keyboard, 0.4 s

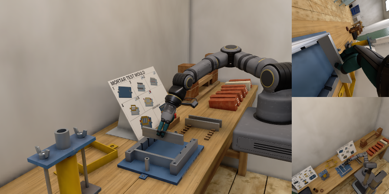R 46 403 860, -31 94 11, -39 -2 -92, 5, tips 15 33 101, 19 51 104, 5 50 102. Base. Camera 508, -1 29 96, 100 4 0

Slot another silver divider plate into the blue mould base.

> a6 f11 s7 q1 x5
